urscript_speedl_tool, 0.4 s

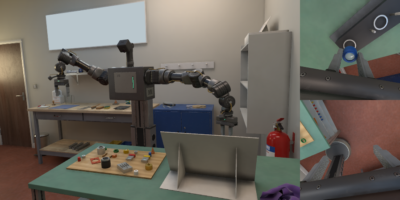R -679 167 1700, 0 100 0, -88 0 48, 110. L 428 404 1246, 0 100 0, -64 0 77, 34. Base. Camera 557, -1 14 99, 100 4 0

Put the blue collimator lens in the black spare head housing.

speedl(in_tool([0.000, 0.000, 0.000, 0.00, 0.00, 0.00]), a=5) # right
rq_move(0) # right
speedl(in_tool([-0.003, 0.000, 0.050, 0.00, 0.00, 0.00]), a=5) # left
rq_move(255) # left
set_base([0.000, 0.000, 0.000])
